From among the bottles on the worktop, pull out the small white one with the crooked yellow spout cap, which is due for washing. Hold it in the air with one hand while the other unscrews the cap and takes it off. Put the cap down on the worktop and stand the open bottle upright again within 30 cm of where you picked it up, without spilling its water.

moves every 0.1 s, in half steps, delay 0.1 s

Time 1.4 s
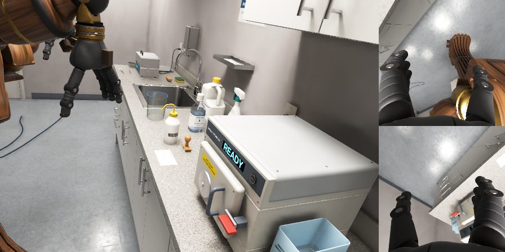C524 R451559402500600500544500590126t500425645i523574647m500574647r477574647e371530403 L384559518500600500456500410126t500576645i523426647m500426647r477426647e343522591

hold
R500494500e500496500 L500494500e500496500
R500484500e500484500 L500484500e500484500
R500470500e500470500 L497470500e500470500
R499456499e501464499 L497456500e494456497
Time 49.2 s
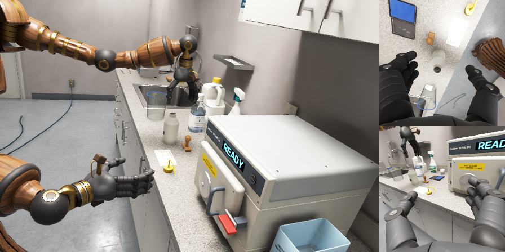C524 R478610410564502577577500436104t500439645i523560646m500560647r477559647e362584387 L506591526500600500415500448100t500560645i523442646m500442647r477442647e425560525

hold
hold
hold
hold
hold
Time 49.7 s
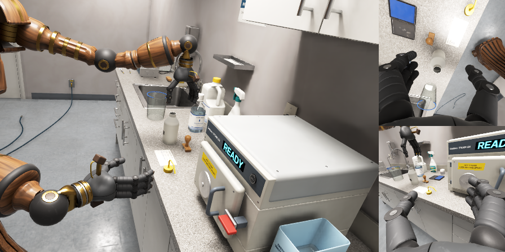C524 R478610409564502577577500436104t500439645i523560646m500560647r477559647e361584386 L506591525500600500414500448100t500560645i523442646m500442647r477442647e425560524

hold
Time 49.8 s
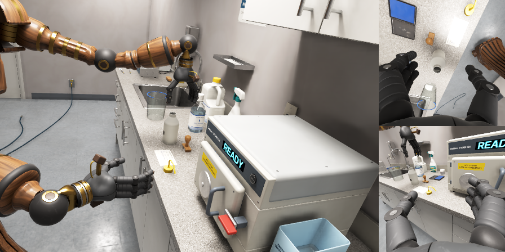C524 R478610409564502577577500436104t500439645i523560646m500560647r477559647e361584386 L506591525500600500414500448100t500560645i523442646m500442647r477442647e425560524

hold
L499498501
R499496501
R499498499
R500500497
hold
hold
hold
L496498502
L497498503
hold
hold
hold
hold
hold
hold
R499498501 L497498500
L497500503
R501500501
R501500501
hold
hold
hold
hold
hold
R496498499 L499498499
hold
hold
hold
hold
hold
hold
hold
R500498500 L500498500
hold
R500500500
hold
hold
hold
hold
hold
hold
R497498500 L497498500
R500500503 L499500501
R503500503
hold
hold
hold
hold
R497498497 L500498497
hold
R499500499
hold
hold
hold
hold
R499498501 L497498503
R499500499 L499500499
R500500497 L501500496
R500500497
hold
L499498501
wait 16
R497498503 L496498504
R497496503
R499498499
hold
hold
hold
hold
hold
hold
hold
hold
hold
hold
hold
hold
R497498503 L496498504
R502500504 L497500506
hold
hold
hold
R497498500
hold
hold
R499498499
hold
R497498500 L497498500
hold
hold
hold
hold
hold
hold
hold
L500498500
hold
hold
hold
hold
hold
hold
hold
L497498503
hold
R501500501
hold
hold
hold
hold
R497500497 L500500497
hold
R497498500 L499498501
hold
L500498497
hold
R500500497
hold
hold
hold
R500498503
done
